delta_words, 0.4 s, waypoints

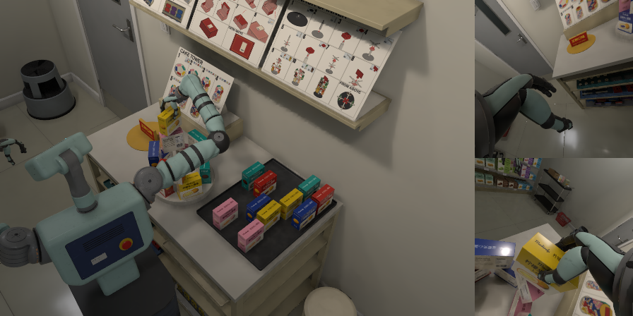R -290 1094 1415, -11 98 -18, -86 0 51, 40, tips 14 13 105, 18 66 105, 3 66 105. L -902 1166 1218, 19 98 -5, -21 0 -98, 61, tips 12 -3 104, 18 -76 105, 3 -76 105. Base. Camera 1417, 1 69 72, 100 -1 0

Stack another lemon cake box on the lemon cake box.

R right 6 up 3 near 6 tipaway 0 close 15t500516497i500490499m500493498 L right 5 up 5 near 5 tipaway 0 open 1t500501500i500500500m500500500 B418493500
